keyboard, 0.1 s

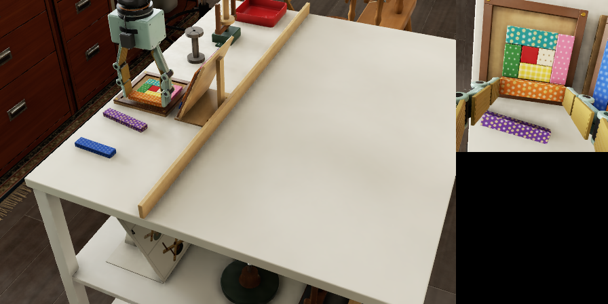R -245 871 1335, 0 100 -1, 91 0 -42, 110. Base. Camera 1716, -1 63 78, 100 2 0

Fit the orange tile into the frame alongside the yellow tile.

> f1 x6
